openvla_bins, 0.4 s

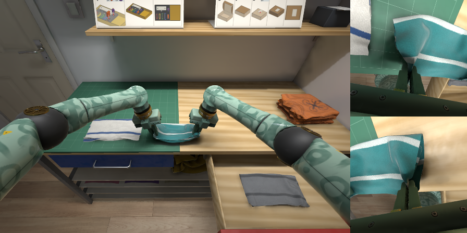R 95 74 689, -25 71 66, 97 18 17, 3. L -94 77 688, 24 72 65, 97 -18 -16, 7. Base. Head 0 43. Camera 1370, 0 -73 -68

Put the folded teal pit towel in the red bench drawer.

130 113 108 128 128 128 11 128 115 109 128 128 128 15 128 128 128 128 128
